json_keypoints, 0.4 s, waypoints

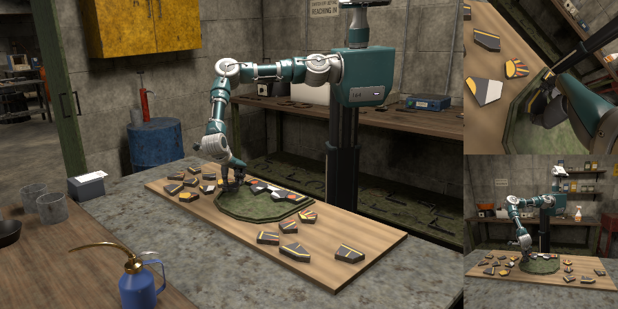R 204 -520 61, 1 1 -100, -78 62 0, 51, tips 15 14 124, 23 81 126, 6 78 125, -10 42 56, -22 42 51. Base. Camera 1536 -539 636, -95 2 -32, 4 100 -6
{"arm": {"points": [203.2, -521.0, 181.3, 231.7, -541.9, 61.3, 176.1, -497.4, 61.5], "thumb": [15.2, 13.6, 124.5], "index": [23.1, 81.5, 125.5], "middle": [5.8, 78.1, 125.2], "ring": [-10.2, 42.4, 55.9], "little": [-21.8, 41.6, 50.7]}, "base": [0.0, 0.0, 0.000]}

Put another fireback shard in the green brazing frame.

{"arm": {"points": [203.4, -521.2, 180.1, 225.9, -537.8, 60.0, 181.7, -502.8, 60.2], "thumb": [18.3, 51.4, 114.3], "index": [21.7, 60.9, 122.4], "middle": [5.4, 58.7, 119.3], "ring": [-10.4, 42.7, 55.9], "little": [-21.2, 40.8, 51.1]}, "base": [0.3, 0.7, 0.000]}
